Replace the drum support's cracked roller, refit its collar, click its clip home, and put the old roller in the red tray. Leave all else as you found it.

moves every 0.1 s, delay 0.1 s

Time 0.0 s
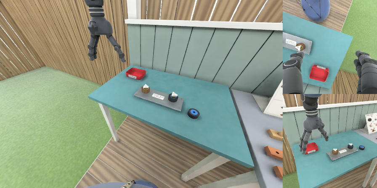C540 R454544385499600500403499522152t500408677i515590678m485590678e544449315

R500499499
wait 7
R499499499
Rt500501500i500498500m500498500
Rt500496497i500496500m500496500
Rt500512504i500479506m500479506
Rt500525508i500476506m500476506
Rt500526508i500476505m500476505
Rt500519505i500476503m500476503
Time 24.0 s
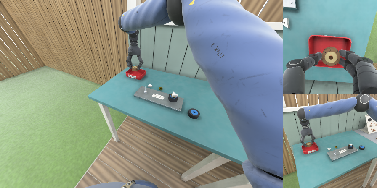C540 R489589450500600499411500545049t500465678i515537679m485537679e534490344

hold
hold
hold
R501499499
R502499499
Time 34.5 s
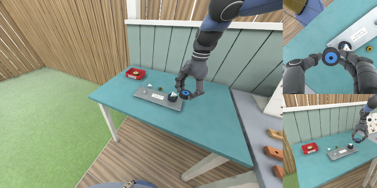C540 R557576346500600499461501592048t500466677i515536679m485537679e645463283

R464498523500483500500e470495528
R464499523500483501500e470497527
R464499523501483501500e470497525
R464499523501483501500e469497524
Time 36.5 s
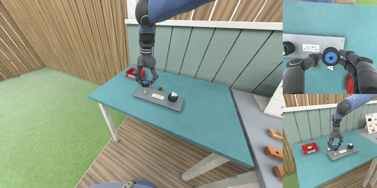C540 R509582380500600500412500547048t500466677i515536679m485537679e595461320

R500513498
R500510499
R499505499
hold
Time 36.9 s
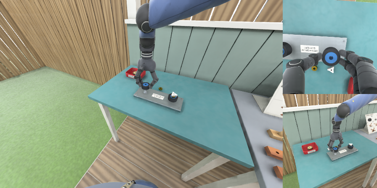C540 R509587380500600500412500547048t500466677i515536679m485537679e595464322

R499499499
hold
R499500499
R499504499
R499508499e500505504
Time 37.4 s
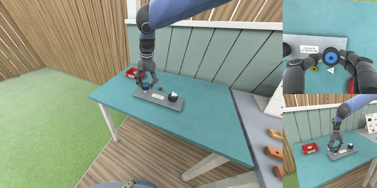C540 R509588380500600500412500547048t500466677i515536679m485537679e596464322

R499512499e500506506
R499512499e501508507
R499510500e501508506
R499506500e501506504
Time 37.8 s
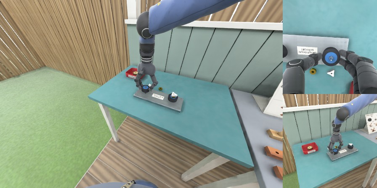C540 R509594380500600500412500547048t500466677i515536679m485538679e595466324

R499502499e501503502
Re501502501
hold
hold
R499499499500500500500t500489500i500510500m500510500
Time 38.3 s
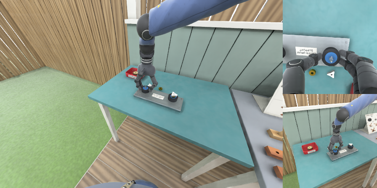C540 R509595380500600500412500547048t500466677i515537679m485538679e596467325

Rt500488501i500511501m500511501
Rt500487501i500512501m500512501
Rt500489500i500509500m500509500
Rt500497499i500503499m500503499
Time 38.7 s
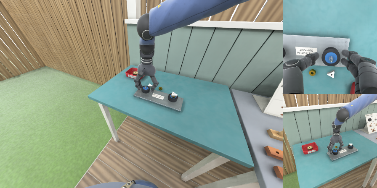C540 R509595380500600500412500547071t500454678i515547680m485548680e596467325

Rt500500499i500501498m500500498
Rt500503499
Ri500500499m500499499
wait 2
R499489500t500505491i500492491m500492491
R499479500t500509486i500488485m500488485
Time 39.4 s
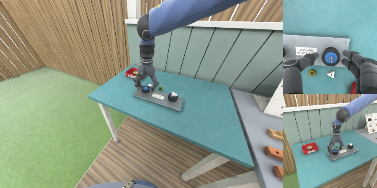C540 R509595380500600500412500547073t500454676i515549678m485549678e596467325

R501471501t500510483i500487483m500487483e501486489
R505470503t500509490i500492492m500492492e502485487
R517477509t500503502i500501503m500501503e508491489
R529489515t500494506i500498498m500499498e515499493
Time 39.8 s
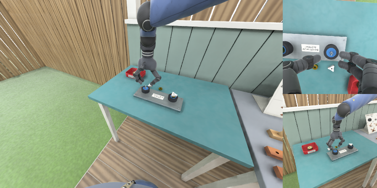C540 R510586380500600500412500547049t500464661i515535663m485535663e596462320

R539497522t500499500m500498497e519503495
R544502524t500500495i500497495e520506496
R542511523t500504494i500498498m500498498e518511501
R536521519t500503497i500498500m500498499e516515506
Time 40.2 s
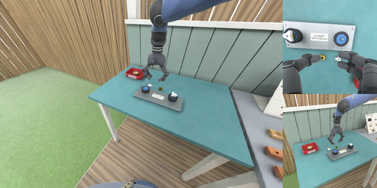C540 R526582389499600500412500547045t500464661i515532660m485532661e604462317

R524533513e512520512
R514540508t500498502i500499500m500499500e508523515
R506534503t500501500e505520513
R501521500e503514509
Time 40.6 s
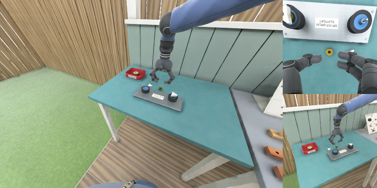C540 R538596395500600499412500547042t500467659i515530660m485531660e609469320

R499509498e501507505
hold
hold
hold
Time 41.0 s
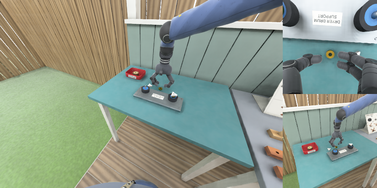C540 R539602395500600500412500547040t500468658i515530660m485531660e610472322

R499505500
R498511499
R498515499
R498514499
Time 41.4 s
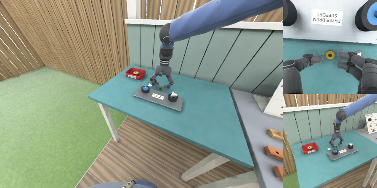C540 R539604396500600500412500547040t500468658i515530660m485531660e610474324

R499511499
R499508499
hold
R499500499
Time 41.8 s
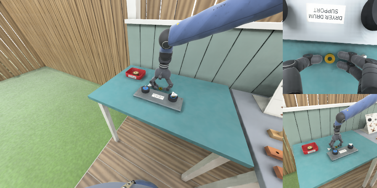C540 R538610395500600500412500547040t500468658i515530660m485531660e611477326

hold
hold
Rt500505500i500496500m500495500
hold
Ri500496500
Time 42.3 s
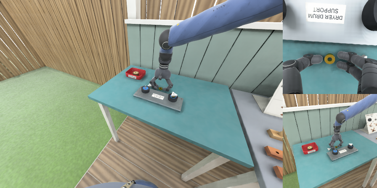C540 R538610395500600500412500547036t500470658i515529660m485529660e611478326

Rt500503500i500496500m500496500
Ri500496501m500496501
Rt500503500i500496501m500496501
Rt500503500i500496500m500495500
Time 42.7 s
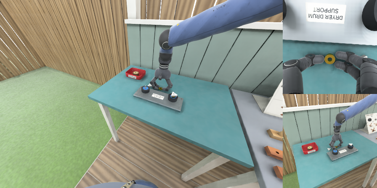C540 R538610395500600500412500547028t500473659i515524660m485524660e611478326

Rt500504500i500495500m500495500
Rt500504500i500495500m500495500
Rt500499500i500495500m500501500
Rt500500499i500500499m500499500
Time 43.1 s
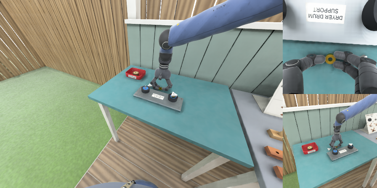C540 R538610395500600500412500547021t500476659i515519660m485520660e611477326

Rt500502498i500499499m500498499
Rt500505498i500498499m500496499
Rt500504498i500498499
Rt500504499i500497499m500496499
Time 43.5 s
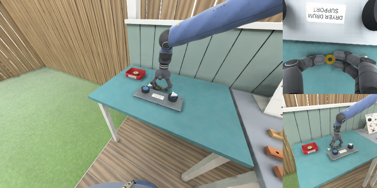C540 R538610395500600500412500547020t500477658i515519660m485520660e611478326

hold
hold
R499492499i500496499
R499482499t500504498m500495498e498491495
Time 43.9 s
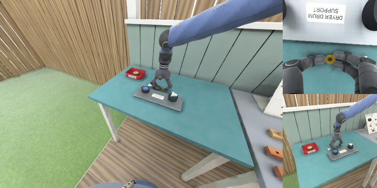C540 R538610395500600500412500547020t500477658i515519660m485520660e611477326

R499467499e497483489
R497457499t500505498e496479486
R490452495i500496498e493478485
R481454491m500495498e488478488
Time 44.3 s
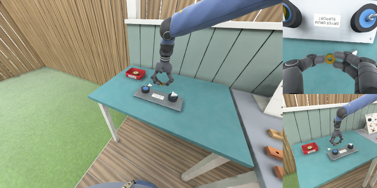C540 R538595395500600500412500547020t500477658i515519660m485519660e610470321

R468466484e483483494
R458479479t500505498m500494497e480489501
R452491475i500495498e477496506
R453497476e477499508
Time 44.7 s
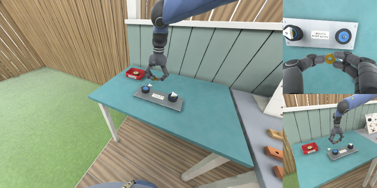C540 R526584389500600501412500547019t500477658i515519660m485519660e603462318

R462504480e482503510
R473509485e488506511
R485513492e495509510
R494513497e500510509
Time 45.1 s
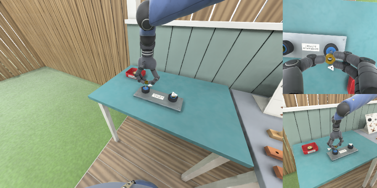C540 R509586381501600500412500547019t500477658i515518660m485519660e595462321

R499508499e502507505
R499502499
hold
hold
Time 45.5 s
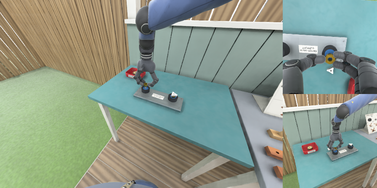C540 R508589381500600500412500547019t500477658i515518660m485519660e595464323

R499503499
R499507500
R499510500
R499510499
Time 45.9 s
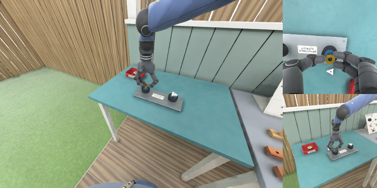C540 R508591381500600500412500547019t500477658i515518660m485519660e595465324

R499509499
R499506499
R499503499
hold
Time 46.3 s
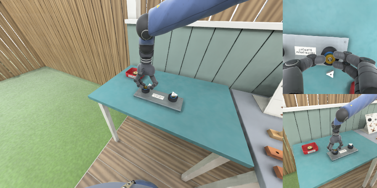C540 R508595381500600500412500547019t500477658i515518660m485519660e595468325

hold
Rt500502499i500498499m500497499
R499499499t500500499i500499500m500499500
R499498499t500498500i500502500m500502500
R499496499t500497500i500503500m500503500
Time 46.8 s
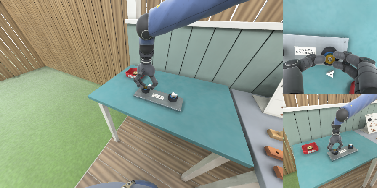C540 R508595381500600500412500547020t500476658i515518660m485519660e595468325

R499488499t500496500i500505500m500505500
R500479500t500491501i500511500m500510500e499490492
R501475505t500492501i500512500m500511500e498488491
R504476512e498491494
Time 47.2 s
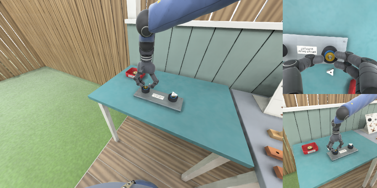C540 R509590381500600500412500547030t500471658i515523660m485524660e595465323

R510485527t500498500e496498500
R515496539e494505506
R517508544e493513513
R517516542e493517516
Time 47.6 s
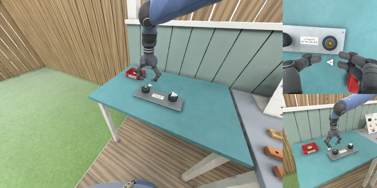C540 R513584392500600500412500547044t500466659i515532660m485532660e594463323

R513527532e495521518
R507536519e498524519
R503532508e500521516
R500523502e501515510
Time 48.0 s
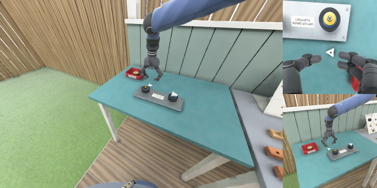C540 R519595405500600499412500547044t500466659i515533660m485532660e592471329

R499510499
hold
R498499499
hold
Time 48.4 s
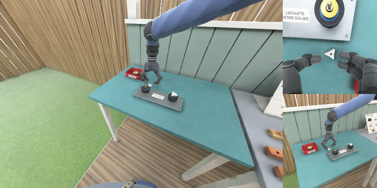C540 R520601406500600500412500547044t500466659i515533660m485532660e592474331

hold
hold
R499505499
R499511499
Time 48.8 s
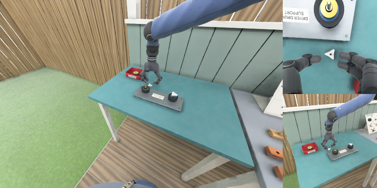C540 R520601406500600500412500547044t500466659i515533660m485532660e592475332

R499514499
R499514499
R499512499
R499508499
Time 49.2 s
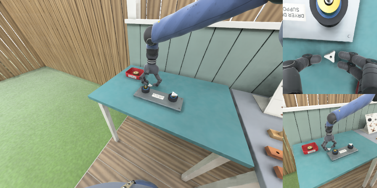C540 R520607406500600500412500547044t500466659i515533660m485532660e592478334

R499503499
hold
hold
Rt500502499i500495500m500495500
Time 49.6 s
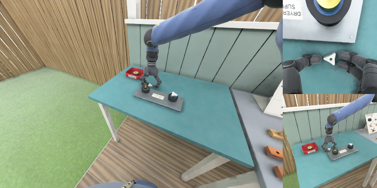C540 R520610406500600500412500547044t500466659i515532660m485532660e593480335

hold
Rt500503500
Rt500506500i500495500m500495500
hold
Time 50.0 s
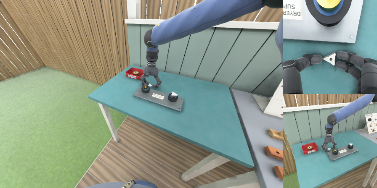C540 R520610406500600500412500547037t500468658i515528660m485528660e593480335

Rt500504500i500496500m500496500
Rt500498500i500496500m500499500
Rt500499499i500499500
Rt500502498i500499499m500498499
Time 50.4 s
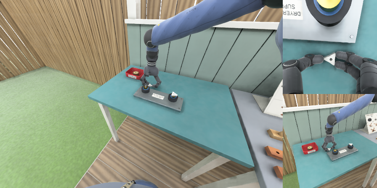C540 R520610406500600500412500547031t500472659i515525660m485525660e593480335

Rt500505498i500498499m500497499
hold
Rt500505499i500496499m500495499
hold
Rt500505499
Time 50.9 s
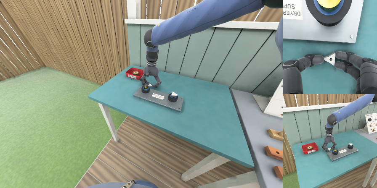C540 R520610406500600500412500547029t500472658i515524659m485524659e593480335

Ri500496499
R499495499
R499489499e498495498
R499478500e497489494
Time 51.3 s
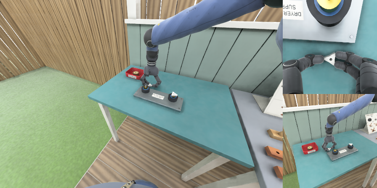C540 R520609406500600500412500547028t500473658i515524659m485523660e593479334

R499467500e497484490
R498458496e498480487
R495454490e498477484
R492459480e500478484
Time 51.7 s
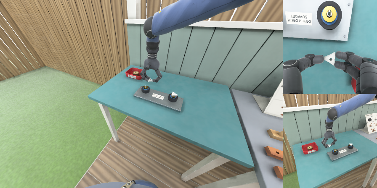C540 R519594405500600500412500547028t500473658i515524660m485523660e592472330

R487469469e503482485
R484480461e505487487
R482491456e506493491
R483500460e505498496
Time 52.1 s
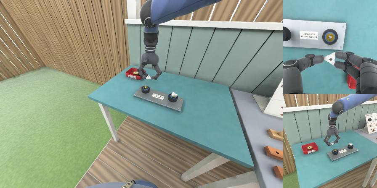C540 R514583392500600501412500547028t500473658i515524660m485523660e594463322

R487508470e504503502
R492513482e503507505
R497514492e502509507
R499510498e502508506
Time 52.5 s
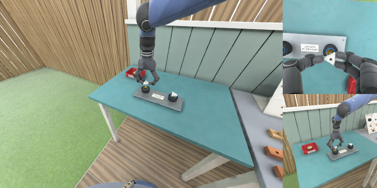C540 R509587381500600501412500547028t500473658i515524660m485523660e595463321

R499504499e501505504
Re501502502
hold
hold
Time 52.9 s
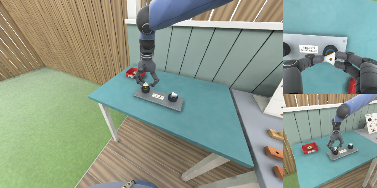C540 R509589381500600500412500547028t500473658i515524660m485523660e595464323

R499503499
R498506499
R498507499
R499505499
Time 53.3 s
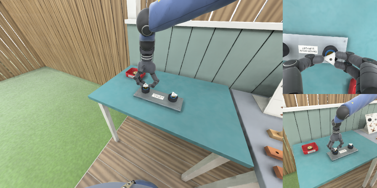C540 R509591380500600500412500547028t500473658i515524660m485523660e595465323

R499502499
hold
hold
R499501499t500510496i500492497m500491497
R499502499t500517492i500486494m500486494
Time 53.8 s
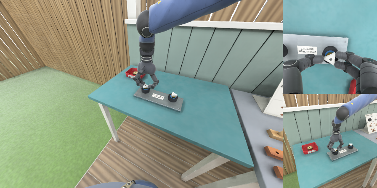C540 R509592380500600500412500547028t500473658i515524660m485523660e595466324

R499504500t500520490i500484493m500484492
R499506500t500520490i500484493m500483492
R499508499i500484493
R499509499
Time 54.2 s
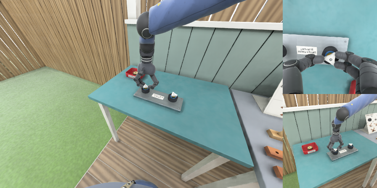C540 R509593381500600500412500547026t500474658i515522659m485522659e596467325

R499510499
R499511500
hold
hold
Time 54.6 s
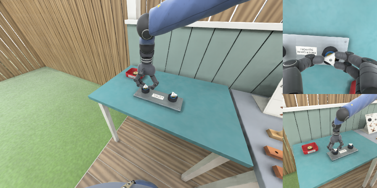C540 R509594381500600500412500547026t500473657i515522657m485522658e596468326

R499506499
R499502499e500500500
R499500499e500499499
R499497499e501499499
R499496499e501500499
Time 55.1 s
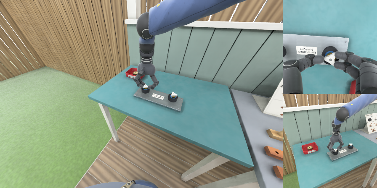C540 R509593381500600500412500547026t500473657i515522658m485522658e595467325

R499495499
hold
Ri500483492
R498495500
hold
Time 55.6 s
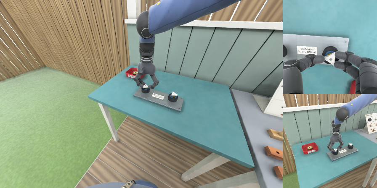C540 R509593380501600500412501547026t500474658i515523660m485522660e595466324

hold
R499497500t500515493i500487494m500487494
R499498499t500505498i500495498m500495498
Rt500499500i500501500m500501500
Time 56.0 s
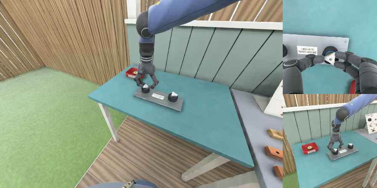C540 R509592380501600500412501547026t500474658i515522660m485522660e595466324

Rt500498500i500502500m500502500
Rt500497499i500503499m500503499
R499498500t500496499i500503499m500503499
R499493500t500489502i500513501m500513501
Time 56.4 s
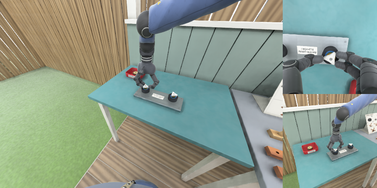C540 R509592380500600500412500547032t500471658i515525660m485525660e595466324

R499486499t500488510i500519515m500519515
R499475499t500481518i500519516m500519516
R500466501i500511512e499484487
R502459506i500507506m500507506e497481484
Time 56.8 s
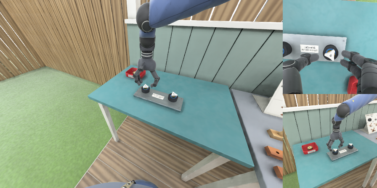C540 R509585380500600500412500547069t500454672i515546674m485545674e596464322

R504457511e495482485
R505466512e495487490
R504479510t500500499e496493495
R502491506e497498499
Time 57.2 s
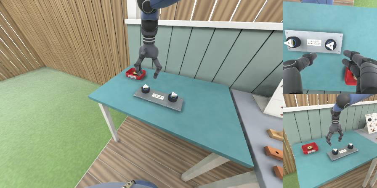C540 R511570385500600500412500547079t500449676i515551678m485550678e594456315

Rt500499500
hold
hold
hold
